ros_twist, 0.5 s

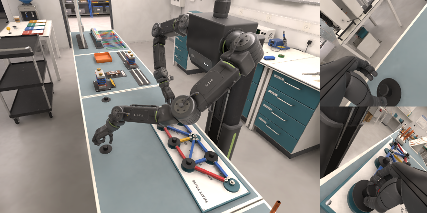R 159 -202 47, -6 3 -100, -11 99 4, 16, tips 12 24 104, 21 54 106, 4 51 105, -9 35 47, -18 35 43. L 603 2 48, 0 -1 -100, -97 24 0, 43, tips 12 -11 104, 20 -67 105, 6 -67 105, -8 -33 55, -18 -33 50. Base. Camera 639 757 737, -33 -77 -55, -93 37 3

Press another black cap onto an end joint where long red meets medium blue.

right_twist: {linear: {x: 0.001, y: 0.000, z: -0.003}, angular: {x: 0.00, y: 0.00, z: 0.00}}
right_gripper: {position: 0.016}
right_thumb: {thumb_x: -0.005, thumb_y: -0.039, thumb_z: 0.012}
right_index: {index_x: 0.004, index_y: 0.025, index_z: 0.008}
right_middle: {middle_x: -0.001, middle_y: 0.016, middle_z: 0.006}
right_ring: {ring_x: 0.000, ring_y: 0.000, ring_z: 0.000}
right_little: {little_x: 0.000, little_y: 0.000, little_z: 0.000}
left_twist: {linear: {x: -0.001, y: -0.002, z: -0.052}, angular: {x: 0.02, y: -0.02, z: 0.00}}
left_gripper: {position: 0.032}
left_thumb: {thumb_x: 0.000, thumb_y: -0.010, thumb_z: 0.000}
left_index: {index_x: -0.001, index_y: 0.010, index_z: -0.001}
left_middle: {middle_x: 0.000, middle_y: 0.010, middle_z: 0.001}
left_ring: {ring_x: 0.000, ring_y: 0.000, ring_z: 0.000}
left_little: {little_x: 0.000, little_y: 0.000, little_z: 0.000}
cmd_vel: {linear: {x: 0.000, y: 0.000}, angular: {z: 0.000}}
